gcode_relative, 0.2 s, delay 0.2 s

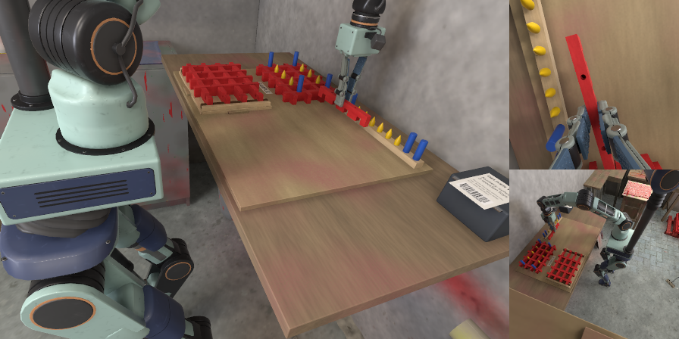R 612 138 947, 1 -1 -100, -100 -9 -1, 13. Base. Camera 64 -506 1273, 35 73 -59, 93 -36 10

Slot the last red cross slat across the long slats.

G91 G1 X-24.0 Y14.1 Z0.7 A0.1 B-0.5 C7.8 S0.2
